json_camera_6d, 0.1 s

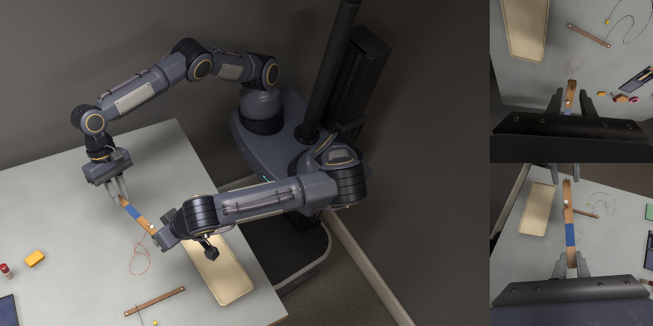R -320 90 1198, 21 86 47, -66 48 -58, 17. L -196 181 1128, -48 33 81, -65 49 -58, 32. Camera 1240, 11 -60 -80
{"right": {"position": [-0.320, 0.090, 1.198], "rotation": [0.723, 0.188, -0.665, -0.659, 0.479, -0.580], "gripper": 0.017}, "left": {"position": [-0.196, 0.181, 1.128], "rotation": [0.591, 0.807, 0.018, -0.649, 0.488, -0.583], "gripper": 0.032}}

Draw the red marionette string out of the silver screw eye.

{"right": {"position": [-0.321, 0.090, 1.198], "rotation": [0.722, 0.187, -0.666, -0.659, 0.479, -0.580], "gripper": 0.000}, "left": {"position": [-0.196, 0.168, 1.121], "rotation": [0.683, 0.730, -0.017, -0.592, 0.540, -0.598], "gripper": 0.032}}
